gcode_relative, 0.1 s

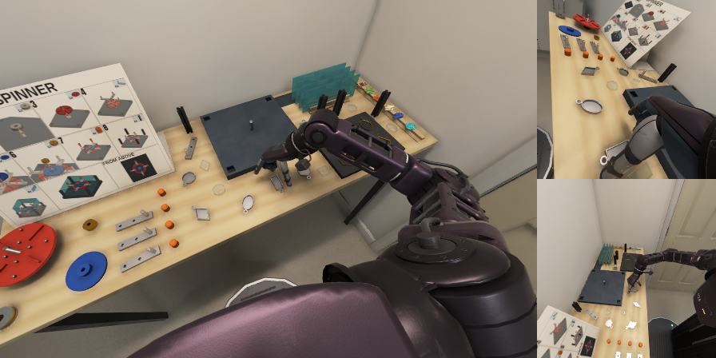R 408 -136 903, -20 12 -97, 70 71 -6, 60, tips 13 -11 103, 13 89 104, 5 36 63, -8 34 56, -18 32 50. Base. Camera 116 -25 1391, 50 -17 -85, -33 -95 0

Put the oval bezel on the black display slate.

G91 G1 X-2.1 Y18.5 Z0.2 A0.0 B-1.2 C3.2 S60.8
